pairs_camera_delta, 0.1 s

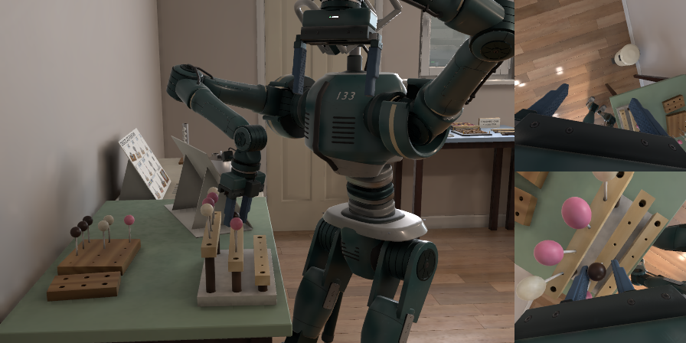R -53 116 1382, -18 93 33, 68 -12 72, 40. L 122 -135 910, -9 100 2, -88 -9 46, 110. Base. Camera 567, -2 -98 -21

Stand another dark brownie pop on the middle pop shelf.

R: position x=+0 y=-10 z=-2 rotation rx=+0.1 ry=+0.0 rz=+0.0 | base forward=+0 left=+0 turn_left=+0.0
